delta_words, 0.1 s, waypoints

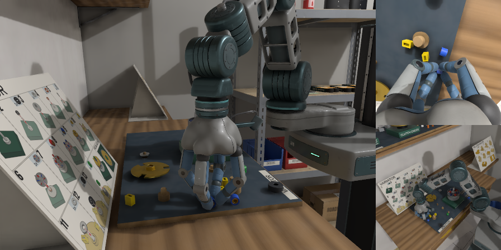R 40 260 489, 0 100 0, -41 0 -91, 15, tips 0 -13 157, 16 0 155, 0 21 157, -18 0 156. Base. Camera 1154, -1 24 97, 100 2 0

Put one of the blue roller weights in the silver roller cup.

R left 1 up 50 away 11 close 14t500503498i500500501m500495499r501500499 B501500500
